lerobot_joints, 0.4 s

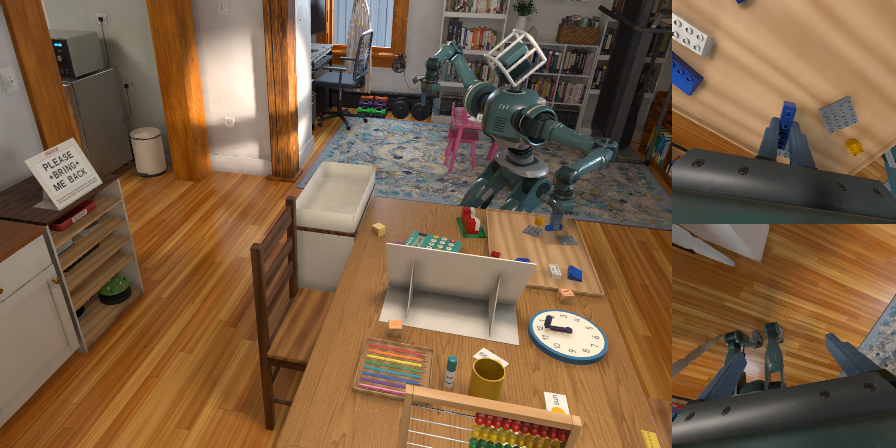R joints -7 129 31 122 -47 84 -136, 320 -266 1054, 0 0 -100, 0 -100 0, 110. L joints 96 107 -99 89 -92 86 -28, 258 644 840, -1 1 -100, -17 -99 -1, 14. Torso joints 304. Base. Camera 1613 1900 1768, -30 -82 -49, -94 34 1
{"right_j1.pos": -7.5, "right_j2.pos": 129.3, "right_j3.pos": 30.6, "right_j4.pos": 122.4, "right_j5.pos": -46.9, "right_j6.pos": 84.2, "right_j7.pos": -136.3, "right_grip.pos": 100, "left_j1.pos": 95.9, "left_j2.pos": 106.8, "left_j3.pos": -99.5, "left_j4.pos": 88.7, "left_j5.pos": -92.1, "left_j6.pos": 86.3, "left_j7.pos": -27.6, "left_grip.pos": 13, "t1.pos": 303.9, "forward.pos": 0.0, "left.pos": 0.0, "turn_left.pos": 0.0}

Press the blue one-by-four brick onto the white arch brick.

{"right_j1.pos": -7.4, "right_j2.pos": 129.2, "right_j3.pos": 30.6, "right_j4.pos": 122.4, "right_j5.pos": -46.9, "right_j6.pos": 84.2, "right_j7.pos": -136.3, "right_grip.pos": 100, "left_j1.pos": 94.5, "left_j2.pos": 101.7, "left_j3.pos": -99.0, "left_j4.pos": 94.3, "left_j5.pos": -91.7, "left_j6.pos": 85.7, "left_j7.pos": -0.1, "left_grip.pos": 0, "t1.pos": 303.9, "forward.pos": 0.2, "left.pos": 0.1, "turn_left.pos": 0.0}
